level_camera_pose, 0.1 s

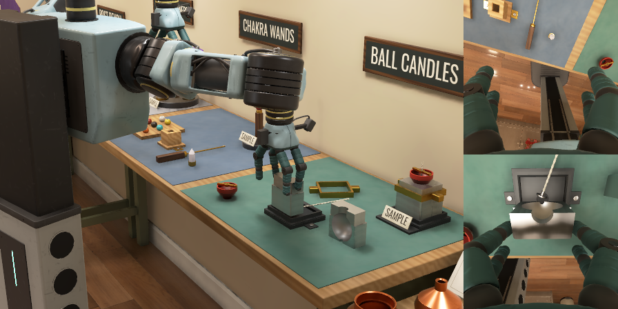R 100 546 1400, 1 100 1, 52 0 -86, 65, tips 19 -38 131, 19 43 131, -19 52 131, -19 -52 131. L -166 347 1758, 0 100 0, 73 0 -69, 112, tips 19 66 131, 19 -66 131, -19 -66 131, -19 66 131. Camera 643, 0 33 94, 100 1 0
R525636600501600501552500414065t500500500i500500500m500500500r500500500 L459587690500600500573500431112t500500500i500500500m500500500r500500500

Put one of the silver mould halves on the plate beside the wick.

R525638600502600501552500414050t500510499i500484499 L458587690500600500573500431112
